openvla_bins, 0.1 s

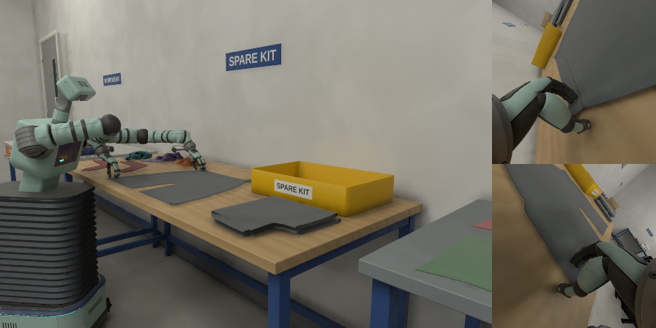R -650 59 1751, 4 99 13, 78 5 -62, 45, tips 13 11 104, 18 68 105, 3 68 105. L -254 27 1935, 20 95 25, -68 -5 73, 45, tips 13 -11 104, 18 -68 105, 4 -68 105. Base. Camera 349, 0 -99 -16

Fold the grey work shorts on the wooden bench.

128 129 128 128 128 128 143 128 128 128 128 128 128 128 128 128 128 128 128 128 128 128 143 128 128 128 128 128 128 128 128 128 128 128 128
